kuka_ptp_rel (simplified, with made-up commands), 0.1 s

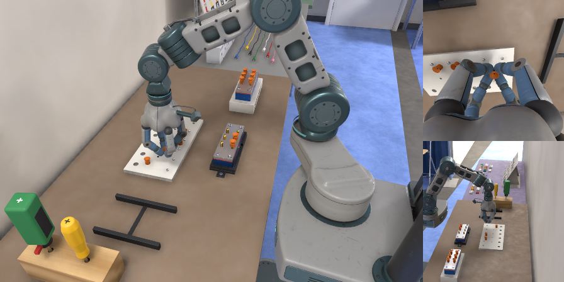R joints 62 -78 23 102 0 55 -28, 516 -43 73, 0 0 -100, 73 69 0, 10, tips 0 -13 157, 15 0 156, 0 16 157, -14 0 157. Torso joints 582. Base. Camera 164 562 654, 26 -73 -63, -94 -33 -1

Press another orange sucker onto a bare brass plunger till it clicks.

PTP_REL {A1 2.29, A2 -0.83, A3 -2.49, A4 2.78, A5 0.09, A6 -0.14, A7 -1.94}
GRIP(0.0)
